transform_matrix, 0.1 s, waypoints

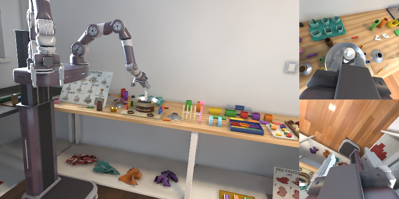R 277 -409 1136, 0 0 -100, -71 -70 0, 94. L 481 408 1000, 34 63 -70, 88 -48 -1, 38. Base. Camera 922 -1208 1337, -24 94 -25, 96 26 6
right matrix: 0.700 -0.714 -0.001 0.277 -0.714 -0.700 0.005 -0.409 -0.004 -0.003 -1.000 1.136; gripper: 0.094
left matrix: 0.338 0.879 0.335 0.481 0.609 -0.476 0.635 0.408 0.718 -0.011 -0.696 1.000; gripper: 0.038
base: 0.000 0.000 0.000

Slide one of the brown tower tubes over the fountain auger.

right matrix: 0.700 -0.715 0.000 0.276 -0.714 -0.700 0.004 -0.409 -0.003 -0.003 -1.000 1.136
left matrix: 0.337 0.883 0.328 0.481 0.615 -0.470 0.633 0.408 0.713 -0.012 -0.701 1.001
